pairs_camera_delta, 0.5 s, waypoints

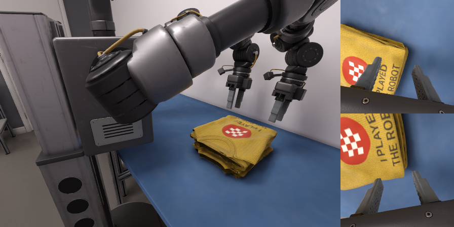R 370 15 568, -19 93 31, 77 -5 63, 52. L 268 -35 687, -13 96 24, 77 -5 63, 55. Base. Camera 382, -2 -92 -40

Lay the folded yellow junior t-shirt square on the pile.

R: position x=-7 y=-27 z=-17 rotation rx=+4.7 ry=+2.1 rz=-5.2 grip=+5 | L: position x=-7 y=-26 z=-17 rotation rx=+4.3 ry=+2.2 rz=-5.1 grip=+5 | base forward=+0 left=+0 turn_left=+0.0
